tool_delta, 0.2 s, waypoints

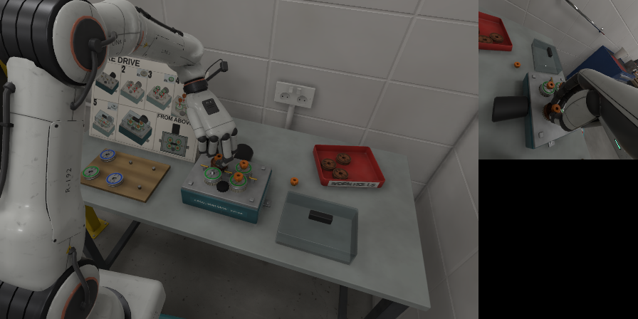R -34 577 629, -1 100 0, 58 0 -81, 17, tips 21 46 176, 33 84 178, 9 85 178, -14 59 80, -31 59 73. Base. Camera 699, 3 68 73, 100 -4 0

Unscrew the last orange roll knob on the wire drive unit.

R499500499499501445485t501514496i499493498m500494498r500502499l501499500 B500500500
